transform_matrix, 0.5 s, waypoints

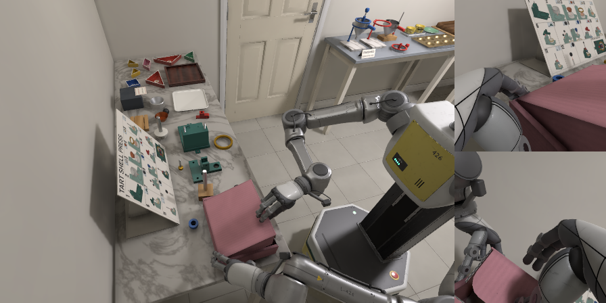R 702 54 930, 67 20 -71, 68 20 70, 46, tips 13 19 134, 26 81 135, 7 82 135, -11 43 71. L 827 138 846, -2 -59 -81, -95 27 -18, 104, tips 9 10 133, 25 -116 133, 7 -113 136, -11 -44 71. Base. Camera 940 428 1680, -17 -67 -73, -98 22 3
right matrix: -0.283 0.684 0.673 0.702 0.959 0.203 0.197 0.054 -0.002 0.701 -0.713 0.930; gripper: 0.046; thumb: 0.013 0.019 0.134; index: 0.026 0.081 0.135; middle: 0.007 0.082 0.135; ring: -0.011 0.043 0.071
left matrix: -0.321 -0.947 -0.019 0.827 -0.761 0.269 -0.591 0.138 0.564 -0.175 -0.807 0.846; gripper: 0.104; thumb: 0.009 0.010 0.133; index: 0.025 -0.116 0.133; middle: 0.007 -0.113 0.136; ring: -0.011 -0.044 0.071
base: 0.000 0.000 0.000

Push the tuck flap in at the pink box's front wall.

right matrix: -0.202 0.659 0.725 0.704 0.979 0.135 0.150 0.054 0.001 0.740 -0.673 0.920; gripper: 0.045; thumb: 0.013 0.021 0.134; index: 0.026 0.082 0.135; ring: -0.011 0.044 0.071
left matrix: -0.318 -0.948 -0.026 0.827 -0.760 0.271 -0.591 0.138 0.567 -0.168 -0.807 0.845; thumb: 0.009 0.009 0.133; index: 0.026 -0.108 0.136; middle: 0.007 -0.112 0.136
